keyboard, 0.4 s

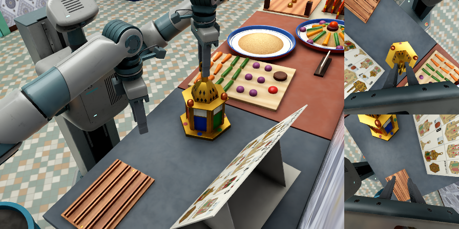R -132 554 584, 0 100 0, 35 0 -94, 42. L 64 554 824, 0 100 0, -24 0 97, 25. Base. Camera 794, -5 67 74, 100 8 0

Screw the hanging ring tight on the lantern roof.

L> e22 x4
